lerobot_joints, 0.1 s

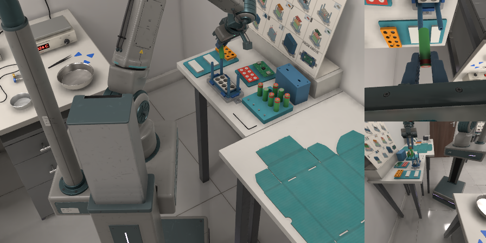R joints 24 31 -29 108 59 58 56, 485 -284 973, 43 30 -85, -57 82 0, 17. Torso joints 524. Base. Camera -835 -232 1899, 71 6 -70, 2 -100 -6
{"j1.pos": 24.1, "j2.pos": 31.2, "j3.pos": -29.2, "j4.pos": 108.3, "j5.pos": 58.7, "j6.pos": 58.0, "j7.pos": 56.4, "grip.pos": 15, "t1.pos": 524.0, "forward.pos": 0.0, "left.pos": 0.0, "turn_left.pos": 0.0}

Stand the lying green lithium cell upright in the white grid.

{"j1.pos": 31.2, "j2.pos": 32.5, "j3.pos": -26.0, "j4.pos": 112.6, "j5.pos": 68.2, "j6.pos": 60.1, "j7.pos": 46.1, "grip.pos": 0, "t1.pos": 524.0, "forward.pos": 0.0, "left.pos": 0.0, "turn_left.pos": 0.0}
